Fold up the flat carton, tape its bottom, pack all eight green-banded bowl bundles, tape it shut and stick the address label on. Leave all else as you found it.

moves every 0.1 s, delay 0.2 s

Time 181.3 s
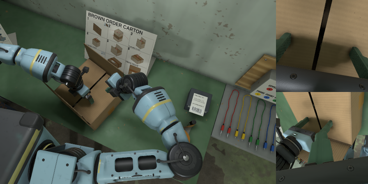C566 R469695345444580522563558448000e532645265 L428734348500600500578500437110e358650357

R528502550494499495500
R524508548494499496500
R508525533496499497500
R492539515e492506523
R486530498
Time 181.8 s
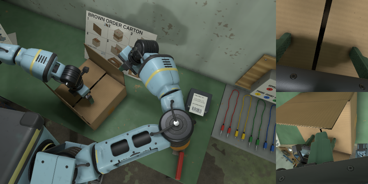C566 R483693369451586512568546443000e526640289 L428734348500600500578500437110e358650357

R485510487
R483501480
R481504476499500500500
R479510475497499502500
R479516476496498504500
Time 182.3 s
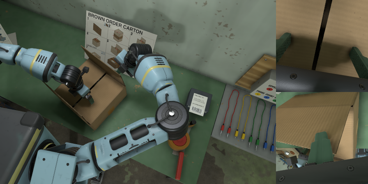C566 R475703365452587512569545443000e527641287 L428734348500600500578500437110e358650357

R482524478495497505500
R486530483495496505500
R490534488495496505500
R494534493496497505500
R499531498497497505500
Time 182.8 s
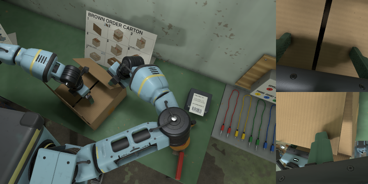C566 R466713354446584504568546443000e527647287 L428734348500600500578500437110e358650357

R502528501497497504500e495511512
R503523504498498503500e495508512
R504520505499499502500
R505517506
R506512506
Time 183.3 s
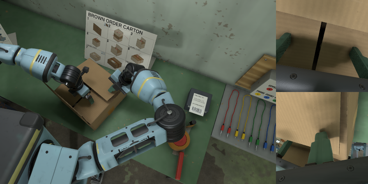C566 R465727353439579496567548444000e525653292 L428734348501600500578500437110e358650357

hold
R505506505
hold
hold
L499478501500500501478
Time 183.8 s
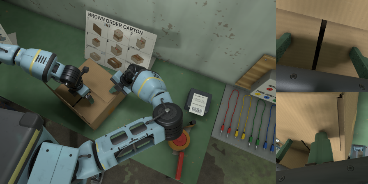C566 R465729354438578495567549444000e525654292 L429734348501600500578500437110e358650357

L499453500500501500500
L500440497502508497500
R502506502 L501440492503516495500
L502441488505522492500e482464499
L502444485506526490500e480466498
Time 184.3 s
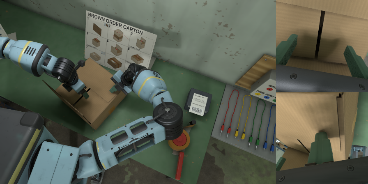C566 R466729355439579496567549444000e525654293 L428711346505600503570498428088e353636358

L501455474506526490500
L501468461506525490500
L500487450505521492500
L500504447503516494500
L501527461502510496500
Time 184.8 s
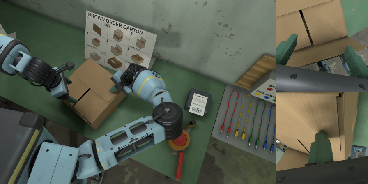C566 R466729355439579496567549444000e525654292 L429690329526596508531499405088e346623356

L503541481501505498500
L508531502500502499500
L514511515
L519501523
L522502526
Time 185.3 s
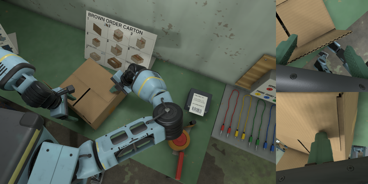C566 R466729355439579496567549444000e525654292 L432703321530595507521501402088e353630356

L524508528500500496500
L525514529501500491500e499514503
L524521529502500489500
L522525527503499489500
L517528521503499490500
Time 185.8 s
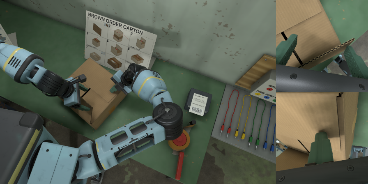C566 R466729355439579496567549444000e525653292 L444708334540591508520499402088e353637357

L513528517503499491500
L510527513502500492500
L507526509502500492500
L505527506502500492500
L503526504502500494500
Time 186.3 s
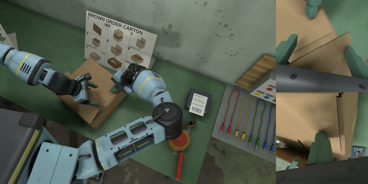C566 R466729355439579496567549444000e525654292 L450721343555583511521500402088e351650359

L502523502501500496500e499520500
L501519501501500498500e501514499
L500512500e501508499
hold
hold
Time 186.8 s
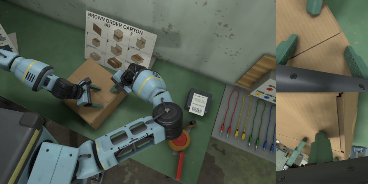C566 R466729355439579496567549444000e525654292 L451730344561578513521500402088e350659359

R521491498501500498500
R541478494503499495500 L500507500
R557482490507498490500
R560497487510497486500
R562506484511497484500
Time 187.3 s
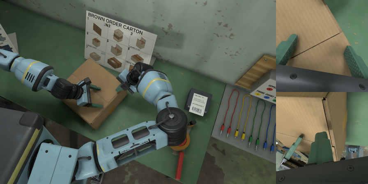C566 R480723352445584499571547448000e529651283 L451730344561578513521500402088e350659359

R560508480512496483500
R556507472512496483500
R549507464511497484500
R541508456510497486500
R535508451509497487500
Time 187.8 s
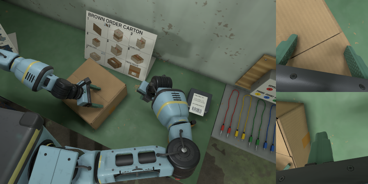C566 R511727338472595516586532461000e533652257 L451730344561578513521500402088e350659359

R531507449508497488500e486514432
R529507449508498489500e478516432
R528507449508498489500e472513434
R529507447508498488500e467508439
R529506447508497488500e463505444
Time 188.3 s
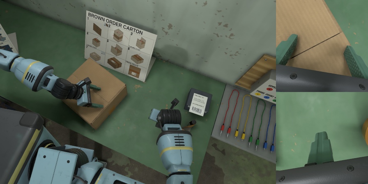C566 R528731311492595531594518470000e524659220 L451730344561578513521500402088e350659359

R529507447507497489500e460504449
R529507448508498489500e457504454
R527506452508498489500e459503462
R517504469e474502477
R506502489501499498500e492501493
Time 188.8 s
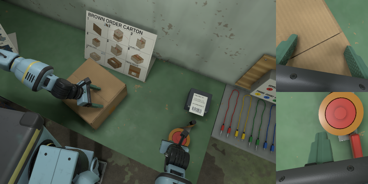C566 R542734283510589545597502476000e503661194 L451730344561578513521500402088e350659359

hold
hold
hold
hold
R505505495500500500540e502493501
R510511489500501500540e503488501
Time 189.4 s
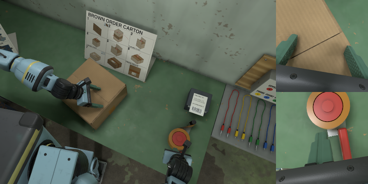C566 R544734280511588546597500477000e501661192 L451730344561578513521500402088e350659359

R513513485500501500540
R513513485500500500540
R513514486500500500526
R512517487
R510520491
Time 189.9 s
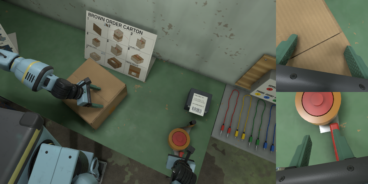C566 R549740273511588546597500476055e501660192 L451730344561578513521500402088e350659359

R507524495
R504526500e504515506
R503527503
R502527504
R502525504
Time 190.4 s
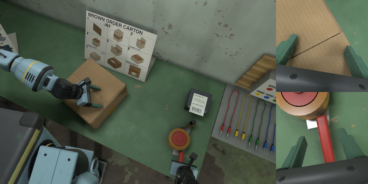C566 R553752270511588546597500476060e503666195 L451730344561578513521500402088e350659359

R501516503
hold
R500501500
hold
R501500500500500500460
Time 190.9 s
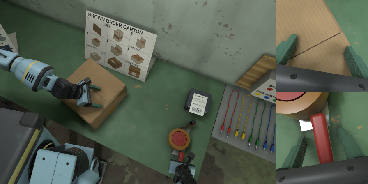C566 R553760271512588545597500476060e505669198 L451730344561578513521500402088e350659359

R501500500500500500460
R500501500500500500460
R500501501500500500460
R500501501500500500472
hold
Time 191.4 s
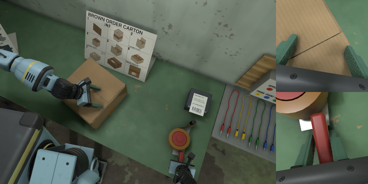C566 R553761271512588545597499476021e505669197 L451730344561578513521500402088e350659359

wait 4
R501497501501500500500
R501478503504500500500e491496491
R502456507507500499500
R500444508508500498500e490474486
R499445511506501499500e495470491
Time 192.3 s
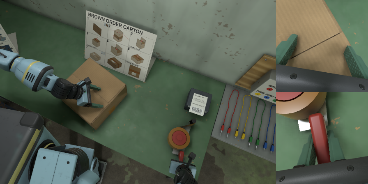C566 R554752272512586549597500476022e503666195 L451730344561578513521500402088e350659359

R495450522498503502500e509467504
R491457532489504505500e524467519
R486466540481504508500e538472537
R484474543477505509500e544484551
R482477545475506510500e544496561
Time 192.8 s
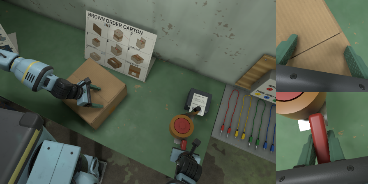C566 R550726284510593536595502470022e511648201 L451730344561578513521500402088e350659359

R481476546476507510500
R477475548476506510500
R472474548478506510500
R466474549480506510500
R462475548483506509500
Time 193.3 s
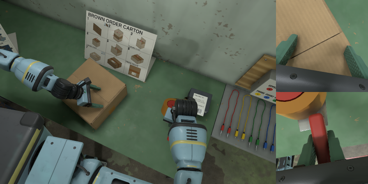C566 R537714309493599489591502458022e531650239 L451730344561578513521500402088e350659359

R458476547487505508500e502505566
R455477544490505508500e496500559
R453478543492505507500e492499555
R452481542493504507500e488500554
R452482541493504507500e485500552
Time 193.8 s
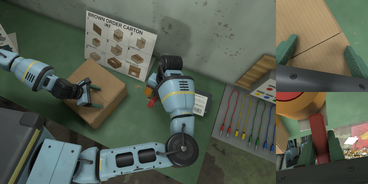C566 R514701333476591466585503448022e531653275 L451730344561578513521500402088e350659359

R451479542493505508500e481496551
R450479541493505508500e478489550
R449480540493505507500e474487548
R447480536494504507500e472492543
R444480531495502508500e470497539
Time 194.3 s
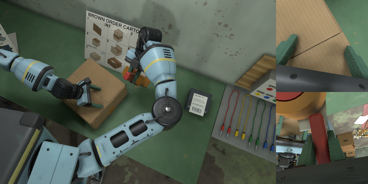C566 R487690354461580456580506440022e519650303 L451730344561578513521500402088e350659359

R440483525495501509500e471500534
R438485520495501509500e472501530
R437485515496500509500e472502526
R435484511496499510500e471503524
R432485508495498512500e469505524
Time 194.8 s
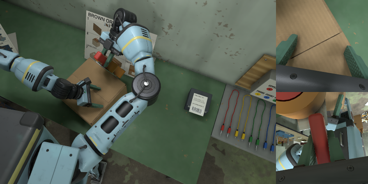C566 R454681367450571450577512438022e504648321 L451730344561578513521500402088e350659359

R435487510496499510500e467505523
R436485511497499510500e464503522
R438487511497499510500e460503520
R445499513496499509500
R455511516496499509500
